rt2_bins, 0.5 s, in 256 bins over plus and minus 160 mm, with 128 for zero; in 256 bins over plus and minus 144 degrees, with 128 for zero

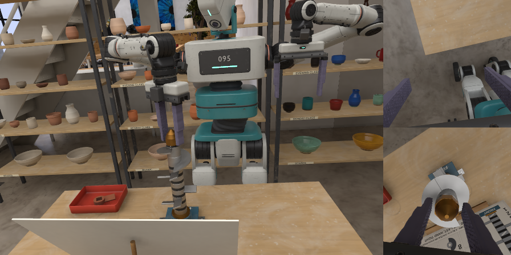R 535 -151 299, 0 0 -100, 56 83 0, 52. L 300 249 358, 0 0 -100, 0 -100 0, 128. Base. Camera 1204 22 587, -92 -16 -35, -14 99 -8

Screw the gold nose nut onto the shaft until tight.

0 128 128 128 128 128 184 152 128 128 128 128 128 128 0 128 128 128
